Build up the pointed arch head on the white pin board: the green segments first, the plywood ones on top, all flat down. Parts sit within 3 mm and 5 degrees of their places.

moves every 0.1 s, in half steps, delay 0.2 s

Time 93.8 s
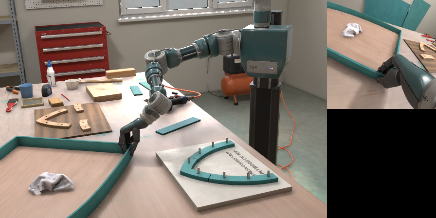C519 R460663602490595471402495518002t516535625i525551625m506552624r490540564l479540557e488597694

R471498551499488502500r500500497l501501498
R471498551499488502500
R473498552502488501500t500528488r500501497l500500498
R473498552502488501500
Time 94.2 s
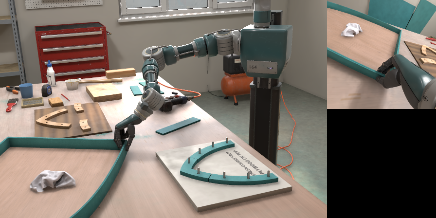C519 R455663612492595469401495509001t516535625i525551625m506552624r490540560l479540554e486595706

R475498550500488500500m499492496l500500498e497480550
R475498552500488500500r499501498l500501498
R475498550500486500500
R475498552500486500500
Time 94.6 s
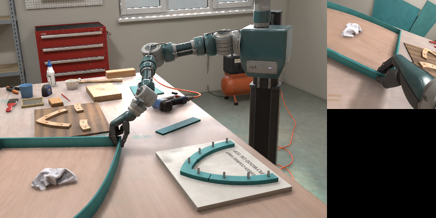C519 R449663621495595469400495500001t517536625i525552626m507552624r491541557l479541552e485592717

R475498552500488500500
R475498552502488501500
R477500551502488501500
R476500553500488500500
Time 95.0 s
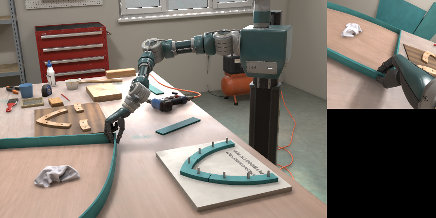C519 R443663631498595468401495491001t517536625i525552626m506553625r490542556l478541551e485590727

R476498553500488500500
R476498553502488501500
R478500549502488501500
R483500541500490500500t499525489i495485494r500501500
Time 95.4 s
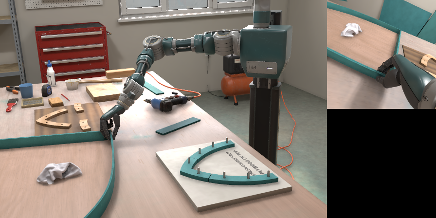C519 R438663640501595468402495481001t516537624i526553626m507554625r490542556l478541551e487588735

R491498527
hold
hold
R504500506
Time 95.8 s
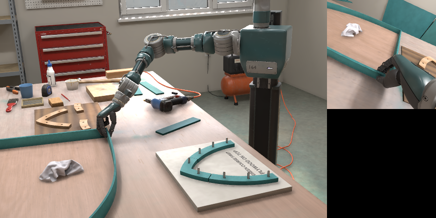C519 R434663646503595468403495475001t516538624i526554626m507554625r490542556l478542551e488586740

hold
hold
Rt499514495i496491497m499494497
Rt500501500i500499500m500499500
Rt500499500i500501500m500501500
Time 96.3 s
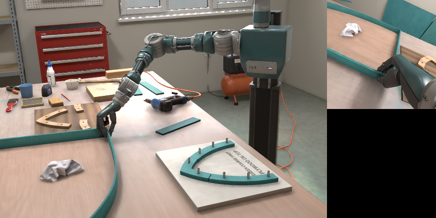C519 R434663647503595468403495475001t516538624i526554626m507554625r490543556l478542551e488586741

Rt500499500i501502500m500502500
Rt500499499i500502499m500502499
Rt500498500i500503500m500503500
Rt500492500i500511500m500507500r500498502l500498502
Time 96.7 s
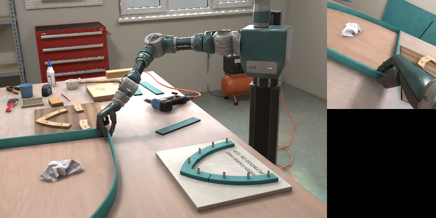C519 R434664648503595469403495475006t516535625i526556627m506556626r490543556l478542551e488586741

Rt499489500i499513500m500511500r500498506l500498505
Rt499493500i498508499m500508500r500500505l500499504
Ri498503499r500499504
Rr500500503l501500502
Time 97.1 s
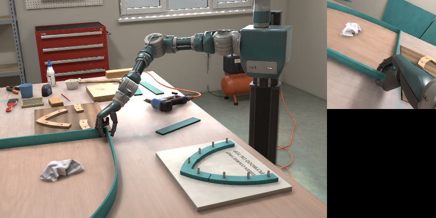C519 R434664648503595469403495475025t515527624i526567626m507565625r490541560l478540554e488586741

Rr500500504
Rr500500505l500500502
Rr500500505l500500502
Rr500500504
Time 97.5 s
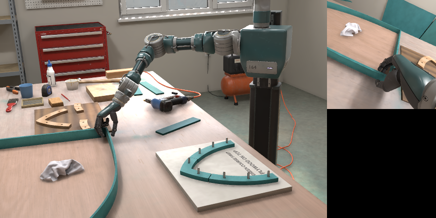C519 R434664648503595469403495475027t515526625i524568625m507567625r490541564l479540557e488586741

hold
Rl500500501
R502488501t500496500i500504500m500505500
R502464501t500490500i500510500m500511500
R496442509504500501500t500487500i500512500m500513500r500500498
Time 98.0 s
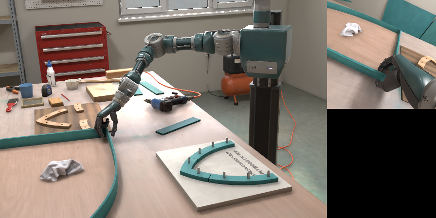C519 R434664647503595469403495475027t515526625i524568625m507567625r490540569l478540559e488586741

R482432527510500502500t500491500r500500497
R464442546516500504500r500500498
R446468564522498505500r500500499
R437490576526498506500
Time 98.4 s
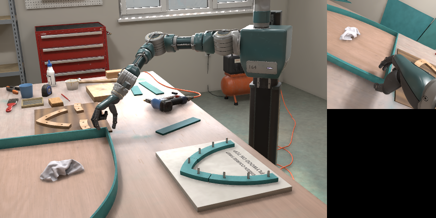C519 R432654650503596472403495475051t515514625i524580626m507580626r490540567l478539559e489584744

R435498580527498507500
R435498580527498507500
R436496578527498507500
R439504577526498506500
